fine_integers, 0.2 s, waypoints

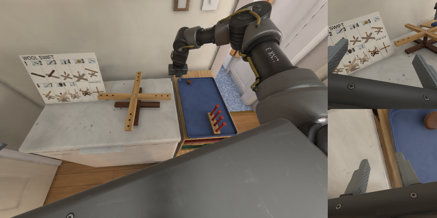R 651 -290 953, 22 -6 -97, -27 -96 0, 45. L 410 480 1144, 77 -63 -8, -61 -68 -41, 110. Base. Head -19 57. Camera 116 -22 1486, 52 -18 -84, -32 -95 0
65082,-29046,95279,30594,-4261,3606,4459,40991,47969,114447,18570,-11500,19976,11000,0,0,0,-3272,9937

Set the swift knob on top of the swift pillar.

65584,-34195,94690,30851,-4160,2062,4459,41022,47966,114428,18573,-11500,19972,11000,1,-1,0,-3273,9937
